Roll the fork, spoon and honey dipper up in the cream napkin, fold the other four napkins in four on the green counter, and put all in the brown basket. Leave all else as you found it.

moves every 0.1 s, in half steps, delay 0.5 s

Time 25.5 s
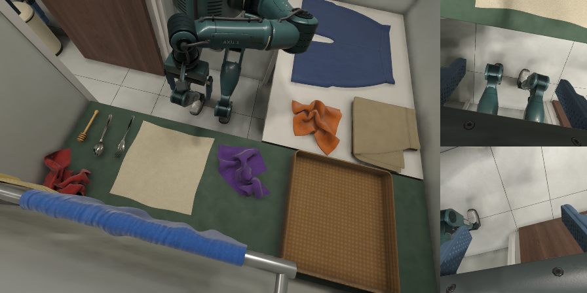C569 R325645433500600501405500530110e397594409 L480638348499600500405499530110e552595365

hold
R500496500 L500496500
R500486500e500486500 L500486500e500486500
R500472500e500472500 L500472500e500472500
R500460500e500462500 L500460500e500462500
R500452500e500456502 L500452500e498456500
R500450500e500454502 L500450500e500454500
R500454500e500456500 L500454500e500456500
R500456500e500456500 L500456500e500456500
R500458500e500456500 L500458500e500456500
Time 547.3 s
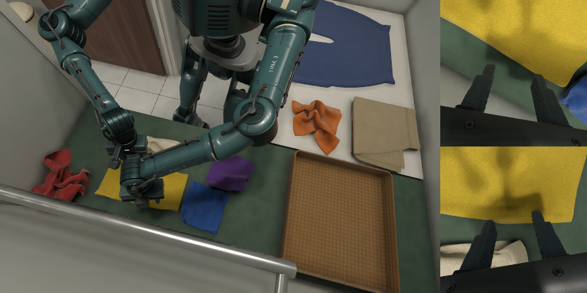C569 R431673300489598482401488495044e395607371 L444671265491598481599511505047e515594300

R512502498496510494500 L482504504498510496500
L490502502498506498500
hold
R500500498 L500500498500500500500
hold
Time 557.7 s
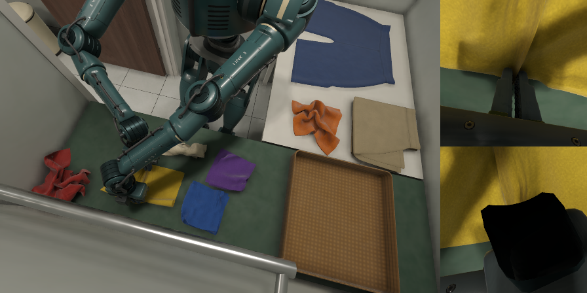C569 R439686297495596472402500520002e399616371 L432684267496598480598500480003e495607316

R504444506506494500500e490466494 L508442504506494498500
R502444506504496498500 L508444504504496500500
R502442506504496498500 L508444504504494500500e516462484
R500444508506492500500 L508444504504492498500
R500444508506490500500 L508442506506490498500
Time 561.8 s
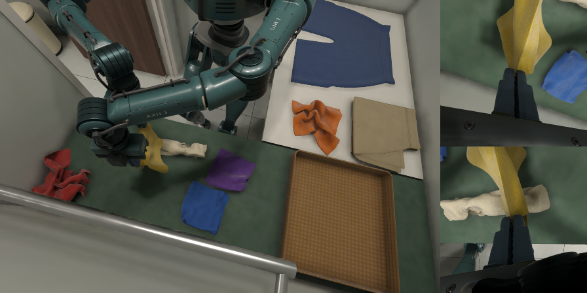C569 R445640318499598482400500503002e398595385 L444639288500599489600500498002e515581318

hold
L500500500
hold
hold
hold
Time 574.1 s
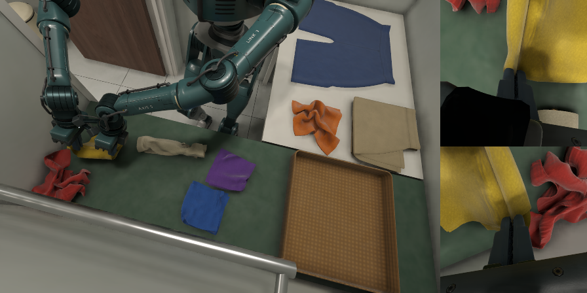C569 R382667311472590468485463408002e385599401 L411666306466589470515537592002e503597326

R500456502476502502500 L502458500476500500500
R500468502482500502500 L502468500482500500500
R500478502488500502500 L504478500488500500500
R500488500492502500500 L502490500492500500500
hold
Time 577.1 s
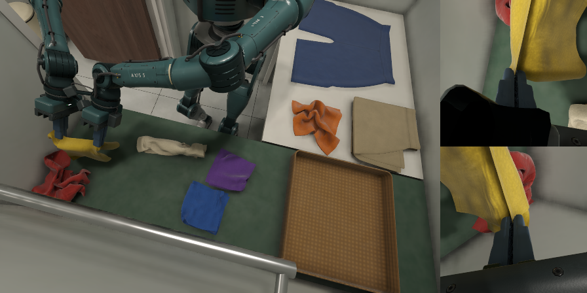C569 R382648309468572439486433427002e379597413 L410646302462571441514568572002e502585325

R502516518 L506514514
R506508532 L512508530
R508508542 L514506540
R510508544 L514506542
R510508542e490496532 L514508542
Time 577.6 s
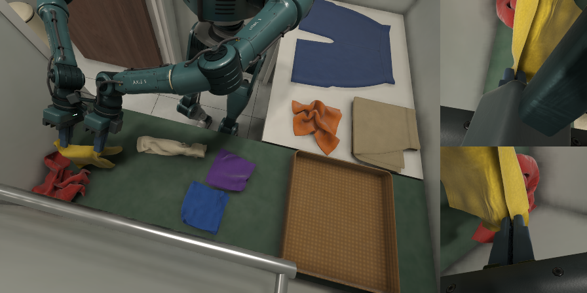C569 R382657307468571437487431429002e380602413 L409652301460569440513569571002e501588326

R510512540e492498528 L514512540
R508514536e494502526 L514514536
R506514532 L512516532
R506514528 L510516528
R504512520 L508514520
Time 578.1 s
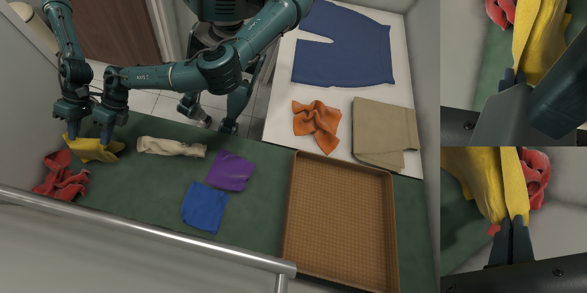C569 R384659317467570436487430430002e378602421 L412654311460569439513570570002e501588326

R502508512 L506510514
R500506506
hold
L502502500
hold
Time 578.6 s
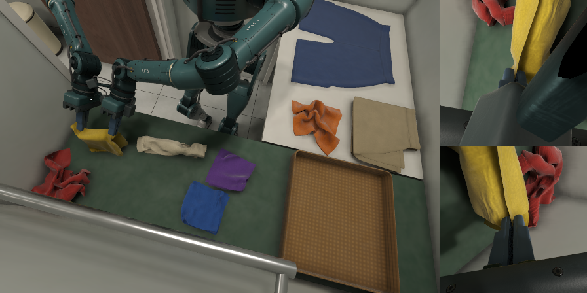C569 R386662325467570437487430430002e377603427 L414657319460569439513570571002e500590327

hold
hold
hold
R500502508 L506504508
R502506520 L508508518
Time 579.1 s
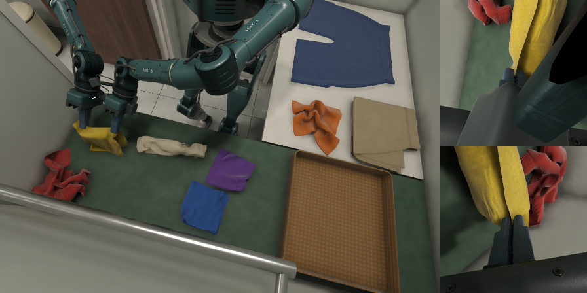C569 R387663327467570437487430429002e377603428 L415658321460569439513570571002e500590327

R506510532502502500500 L512512530e490500508
R508514536502504498500 L514516536502500498500
R508518538502502498500 L514520536
R508522536 L514524536504498498500
R506526534504502500500 L512526536504498498500
R506528532504502500500 L512530534504498498500
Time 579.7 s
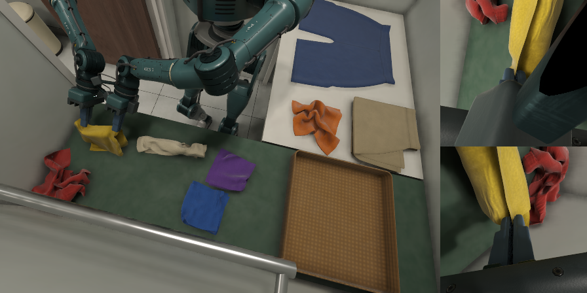C569 R388664331467571437487431429002e376603430 L416659324460569439513570571002e499590328

R506530528504500500500 L512534532504498498500
R506532528504500498500 L512534532504498498500
R506532528506500498500 L512536532504498496500
R508532528506500498500 L512538530506498496500e502542510
R508532528506500498500 L512538528508498496500e506544508
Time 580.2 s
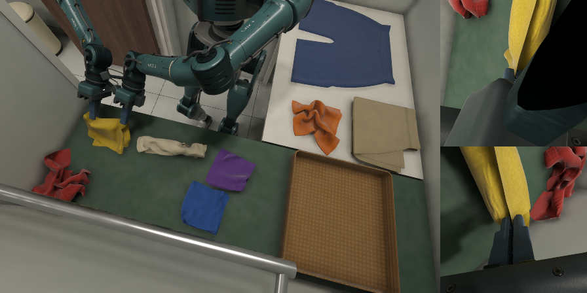C569 R390669340468572439486433427002e376604437 L418666334461571441513567573002e497594330

R506532526508500496500 L512538526508498496500
R506532522508500496500 L508536522508500496500
R504528518508502498500 L508534518508500496500
R504522512506502498500 L506526514506500498500
R502516508504502498500 L506520510506500498500
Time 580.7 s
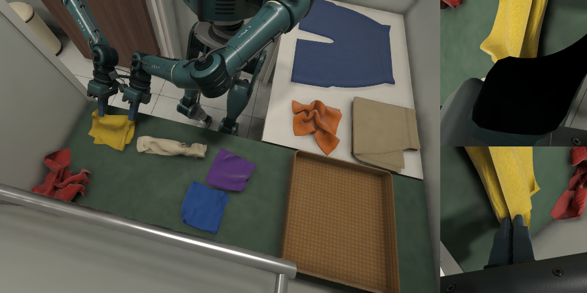C569 R393677348470576442486437424002e376606440 L421675342464575444513563576002e497603333

R500510504 L504510506
L504506502
hold
hold
R500500500500502500510 L504502502500500498510
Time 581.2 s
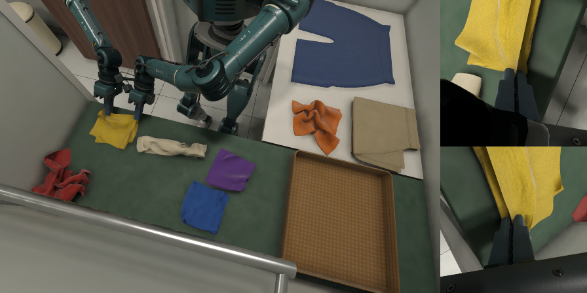C569 R394683352472580447485441420002e377607441 L422682346465578449514559580002e497608335

R500498502502502500521 L504498502500500498522
R502490504504500498500 L504492508504500498500
R504484508510500498515 L504484510510500498512
R506476514516500498500 L504476514518500496500
R508468516522500496500 L504470516524498494500
R504466512526500494500 L504468512526500494500
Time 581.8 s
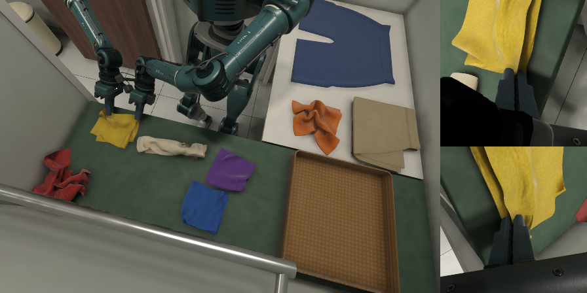C569 R394684353472580447485442420008e377607441 L423683347466579449514558580011e497608335

R502470506528500494500e494472470 L502470506526500494500
R502474498526500496500 L498472500526500496500
R500478496524500496503 L498476496522500496503
R498482494518500496500 L498484494516500496500
R498486494512500498500 L498490496512500498500e506490492
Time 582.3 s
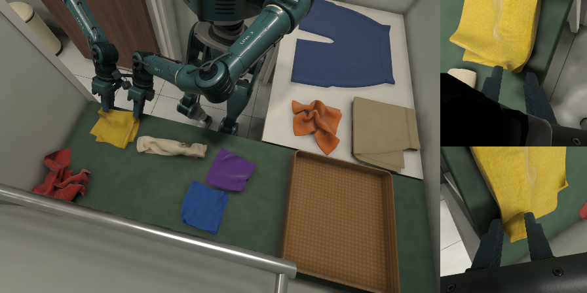C569 R395677356474587459483454413027e375602439 L424677350469587461516545588027e500605331

hold
L500498496
hold
hold
hold
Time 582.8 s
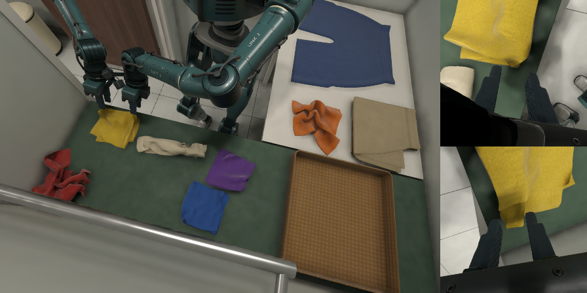C569 R395671355478595478482474405030e375598431 L423670350472594479517526595030e504602327

hold
R500492488 L508492488500504500500
R502484472502502502500 L516482472498508502500
R506476454502504506500 L526472452496512504500
R507474444502506508500 L531468440494516506500
R509474436502508506500 L533470434494518506500
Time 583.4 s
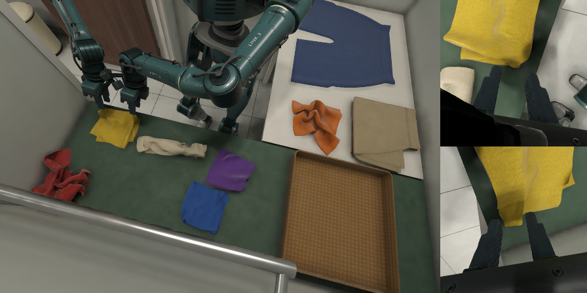C569 R395671355478595479482475405030e375598431 L423670349472594480517525595030e504602326

R509478432502508506500 L535476434494518506500
R509484432502506508500 L535486434494518506500
R511488430502506508500 L537494432494520506500
R515492428502508508500 L535498432494520506500e562486477
R515494426500508508500 L535500432492518506500
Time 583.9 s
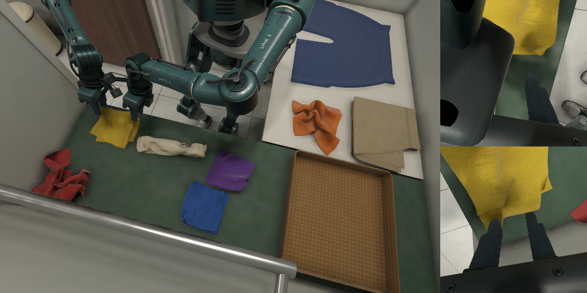C569 R396665342473595482479476405030e378597417 L430663336466592480528530591030e517597317

R515494428500506508500 L533500436492518506500
R513496440502506508500 L527500446494516504500
R512498454500504506500 L520500460496512502500
R508500468500502504500e528496468 L516502472498508502500
R502500484e514494484 L508500484
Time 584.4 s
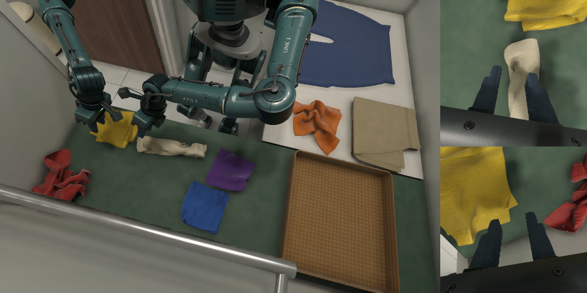C569 R400662323466593486474477406030e388598397 L440661318457588481542538583030e535593310

R502498494 L502500494
R500500500
hold
B501500500
B510502500
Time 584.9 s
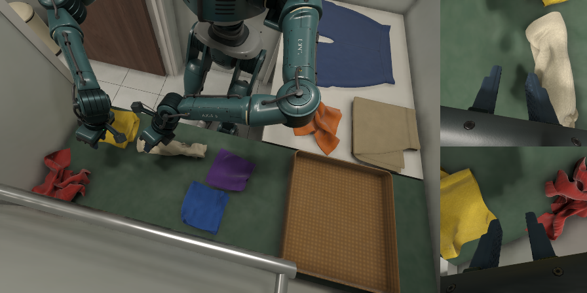C569 R402662312461591489472477407030e397597386 L446661308453586483549542577030e544593309

B524505500
B535507500
B536507500
B526505500
hold
hold
